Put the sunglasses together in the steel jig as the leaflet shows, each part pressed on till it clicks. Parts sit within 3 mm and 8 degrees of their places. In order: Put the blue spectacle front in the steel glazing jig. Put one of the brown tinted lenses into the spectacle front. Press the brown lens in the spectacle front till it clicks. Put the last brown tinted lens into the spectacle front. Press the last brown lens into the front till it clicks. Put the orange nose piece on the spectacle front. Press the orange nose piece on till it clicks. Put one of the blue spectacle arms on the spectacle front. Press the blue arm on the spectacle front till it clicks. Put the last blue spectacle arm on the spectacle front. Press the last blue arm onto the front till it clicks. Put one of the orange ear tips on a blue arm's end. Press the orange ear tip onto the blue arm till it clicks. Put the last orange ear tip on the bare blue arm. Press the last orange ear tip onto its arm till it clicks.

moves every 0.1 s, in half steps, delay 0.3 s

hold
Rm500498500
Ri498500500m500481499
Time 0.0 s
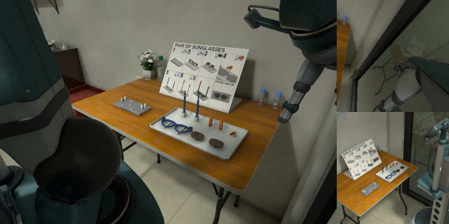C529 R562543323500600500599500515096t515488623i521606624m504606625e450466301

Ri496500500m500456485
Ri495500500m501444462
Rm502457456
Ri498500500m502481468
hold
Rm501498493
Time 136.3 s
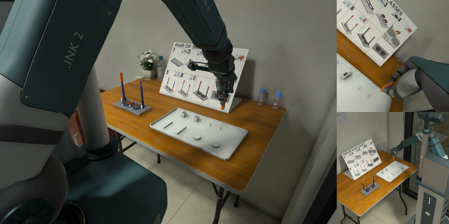C529 R548574409505600504563494578001t515534624i516557626m507545563e484478326

R475472461
R489488480
hold
R500500500
R500500500
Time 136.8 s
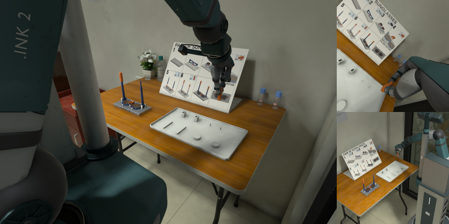C529 R541562397505600504563494577001t515534624i516557626m507545563e472469311

hold
B495500500
B486500501
B476500501
B466500502
B457500502
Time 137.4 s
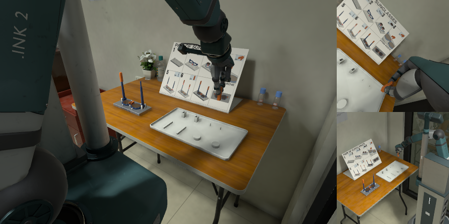C529 R541562397505600503563494577001t515534624i516557626m507545563e472469312

B450500503
B444500503
B438500503
B434500503
B432500504
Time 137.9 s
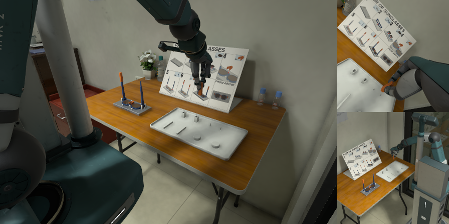C529 R524562411505600503563494578001t515534624i516557626m507545563e456469324

B432500504
B434500504
B436499504
B439499504
B445500501
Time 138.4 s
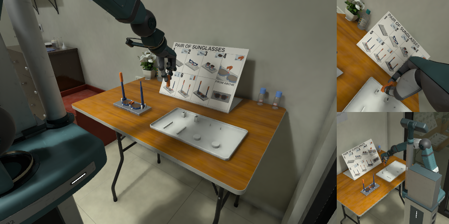C529 R495562434505600503562494579001t515534624i516557626m507545563e429469347

B452500500
B460500502
B469500502
B479500501
B488500501
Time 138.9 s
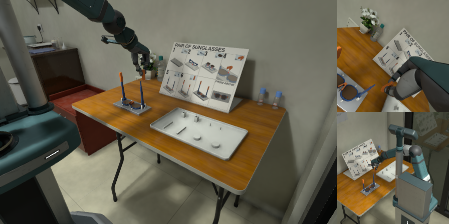C529 R469562454505600503561494579001t515534624i516557626m507545563e403469366

hold
hold
hold
R512502490502504498500
R525504481504506498500
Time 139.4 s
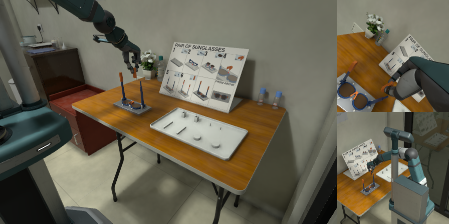C529 R460562461505600503560494580001t515534624i516557626m507545563e395469373

R529506477504508496500
R527506479504508496500
R516506487
R506506494
hold
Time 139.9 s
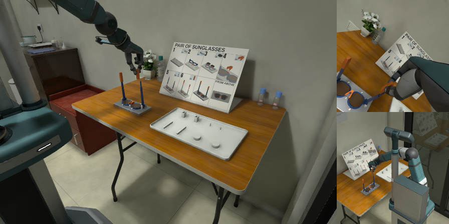C529 R465562458507600506563491577001t515534624i516557626m507545563e396469372

hold
Ri501492497m500501499
hold
hold
R498500502
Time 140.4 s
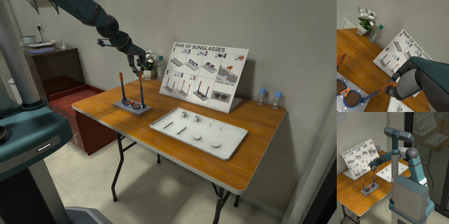C529 R467564456508600506565490576001t515534624i516557626m507545563e397469372

R498502504
R498508502
R500512500500500500500
R500514500
R500514500
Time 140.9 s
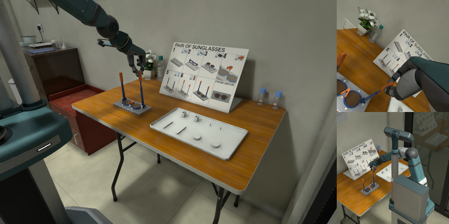C529 R467564456508600506565490576002t515534624i516556625m507546563e397469372

hold
hold
hold
R500502500
Rt501505499i501495498
Rt500502500i500498500
